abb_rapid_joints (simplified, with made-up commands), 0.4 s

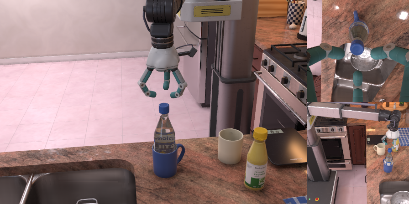R joints -73 247 247 1 -93 -1, 311 886 278, -2 -4 -100, 27 96 -4, 48, tips 0 -32 133, 28 15 132, -28 16 133. Torso joints 959. Camera 409 1770 694, -7 -89 -44, -100 9 -3
MoveAbsJ [-73.5,246.9,246.9,0.5,-92.5,-0.9], v10, fine, tool0;
g_MoveTo 48.0;
Set_thumb [0.0,-32.4,132.7];
Set_index [27.5,15.4,132.4];
Set_middle [-27.9,16.0,132.9];
Set_torso [959.3];

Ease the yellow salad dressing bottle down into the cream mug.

MoveAbsJ [-77.1,240.2,240.3,0.4,-87.7,-0.9], v150, fine, tool0;
g_MoveTo 57.3;
Set_thumb [0.0,-36.4,137.7];
Set_index [31.5,17.9,137.4];
Set_middle [-32.1,18.1,138.2];
